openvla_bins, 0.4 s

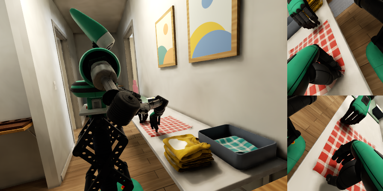R 72 214 902, 10 98 16, -29 -13 95, 38, tips 15 20 124, 21 73 126, 4 73 125, -12 74 122, -28 76 109. L -19 209 1145, 10 98 15, -36 -11 93, 0, tips 15 -41 125, 21 -53 126, 5 -49 127, -13 -47 122, -28 -49 109. Base. Camera 408, -9 -98 -16

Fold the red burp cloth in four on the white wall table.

119 133 126 128 124 127 100 128 128 128 128 128 128 128 128 128 128 128 128 128 128 128 128 128 128 128 128 128 0 128 128 128 128 128 128 128 128 128 128 128 128 128 128 128 128 128 128
